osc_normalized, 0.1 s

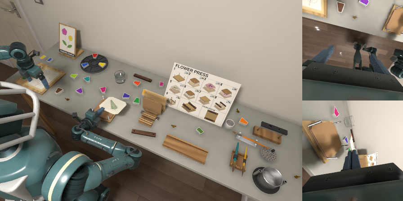R 456 -35 136, 97 0 -25, 25 0 97, 2. L 372 284 289, 0 0 -100, 0 -100 0, 110. Base. Camera -21 -531 1046, 58 23 -78, 42 -91 4

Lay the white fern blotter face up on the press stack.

[-0.004, 0.038, -0.011, 0.000, 0.000, 0.000, 0.99, 0.000, 0.000, 0.000, 0.000, 0.000, 0.000, -1.00, 0.000, 0.000, 0.000]
